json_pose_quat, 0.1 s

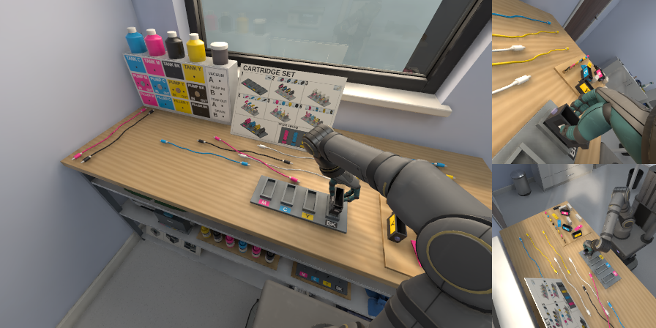R 429 47 70, -1 0 -100, 1 -100 0, 21, tips 13 23 104, 20 56 105, 5 56 105. Base. Camera 15 188 552, 65 25 -72, 36 -93 0
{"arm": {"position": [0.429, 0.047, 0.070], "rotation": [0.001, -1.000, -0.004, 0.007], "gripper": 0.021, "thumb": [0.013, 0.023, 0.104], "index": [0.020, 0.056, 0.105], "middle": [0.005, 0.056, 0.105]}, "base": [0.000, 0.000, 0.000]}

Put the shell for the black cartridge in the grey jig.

{"arm": {"position": [0.428, 0.047, 0.063], "rotation": [0.000, -1.000, -0.010, 0.016], "gripper": 0.006, "thumb": [0.015, 0.041, 0.098], "index": [0.019, 0.048, 0.102], "middle": [0.005, 0.048, 0.101]}}
